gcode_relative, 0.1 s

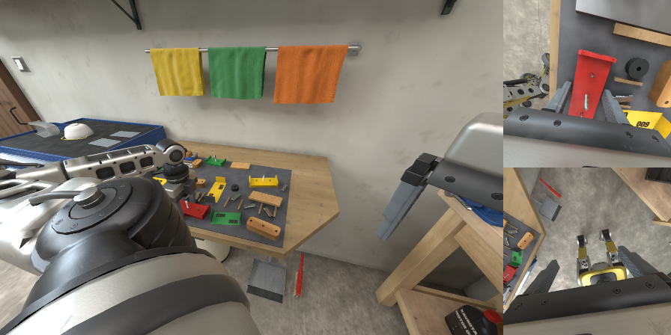R 278 29 282, 0 0 -100, 0 -100 0, 110. L 136 533 17, 0 0 -100, 78 63 1, 58. Base. Head 56 32. Camera 90 74 433, 47 70 -54, 83 -56 0

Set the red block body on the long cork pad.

T2 G91 G1 X0.0 Y0.0 Z0.0 A0.0 B0.0 C0.0 S43.7
